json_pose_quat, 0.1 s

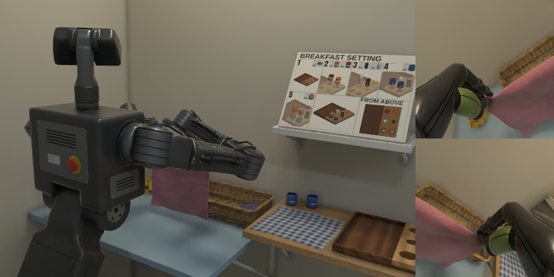R 538 -43 288, 26 1 -97, 97 1 26, 0, tips 14 36 124, 22 51 126, 5 51 127, -13 47 121, -28 49 109. L 536 185 285, 26 0 -97, -97 0 -26, 0, tips 15 -35 123, 22 -50 126, 3 -48 125, -13 -47 122, -27 -49 110. Base. Camera -708 -872 707, 81 53 -23, 55 -83 2
{"right": {"position": [0.538, -0.043, 0.288], "rotation": [0.091, 0.699, 0.703, 0.094], "gripper": 0.000, "thumb": [0.014, 0.036, 0.124], "index": [0.022, 0.051, 0.126], "middle": [0.005, 0.051, 0.127], "ring": [-0.013, 0.047, 0.121], "little": [-0.028, 0.049, 0.109]}, "left": {"position": [0.536, 0.185, 0.285], "rotation": [0.093, -0.700, 0.702, -0.092], "gripper": 0.000, "thumb": [0.015, -0.035, 0.123], "index": [0.022, -0.050, 0.126], "middle": [0.003, -0.048, 0.125], "ring": [-0.013, -0.047, 0.122], "little": [-0.027, -0.049, 0.110]}, "base": [0.000, 0.000, 0.000]}

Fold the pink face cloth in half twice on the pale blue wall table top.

{"right": {"thumb": [0.020, 0.072, 0.106], "index": [0.019, 0.030, 0.116], "middle": [0.005, 0.037, 0.120], "ring": [-0.013, 0.046, 0.121], "little": [-0.027, 0.049, 0.109]}, "left": {"thumb": [0.019, -0.068, 0.108], "index": [0.018, -0.028, 0.115], "middle": [0.005, -0.039, 0.120]}}
